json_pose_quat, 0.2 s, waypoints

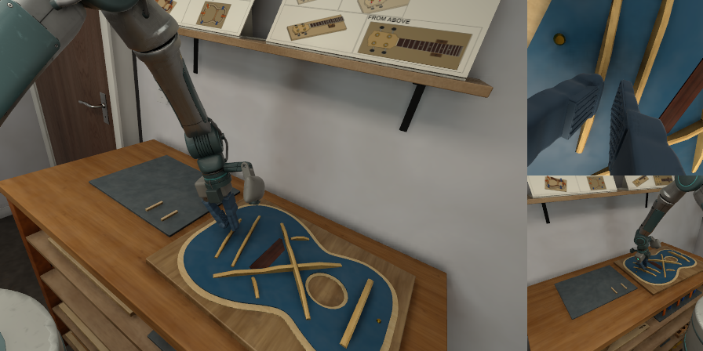R 582 -69 67, 14 -34 -93, 20 -91 36, 12. Base. Camera 88 -383 548, 79 39 -47, 51 -85 14
{"arm": {"position": [0.582, -0.069, 0.067], "rotation": [0.178, 0.976, 0.114, 0.049], "gripper": 0.012}, "base": [0.000, 0.000, 0.000]}

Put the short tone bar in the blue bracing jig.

{"arm": {"position": [0.569, -0.067, 0.076], "gripper": 0.052}}
